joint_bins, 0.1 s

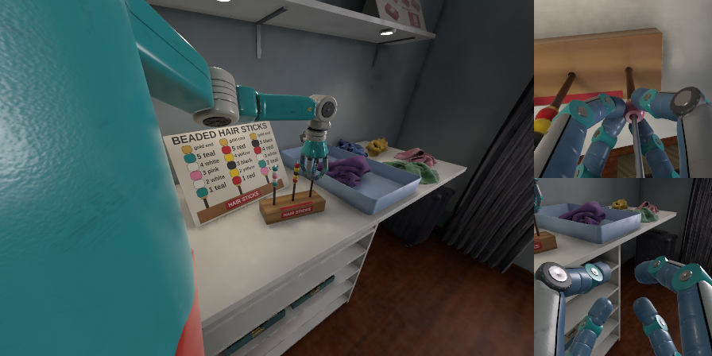R joints 3 29 -71 108 -87 -41 -124, 320 -29 146, 85 53 0, 38 -61 -70, 30, tips 0 -22 123, 22 0 123, 0 21 123, -22 0 123. L joints 44 48 -36 61 -119 87 37, 532 451 132, 1 0 -100, 89 46 1, 10, tips 0 18 123, 7 0 123, 0 -5 123, -16 0 122. Torso joints 564. Base. Head 58 28. Camera 124 77 407, 47 75 -47, 85 -53 0

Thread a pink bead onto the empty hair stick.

128 128 128 128 128 128 128 59 128 128 128 128 128 128 128 128 128 128 128 128 128 128 128 128 128 128 128 0 128 129 129 129 127 129 128 126 129 127 127 129 128 128 128 128 128 128
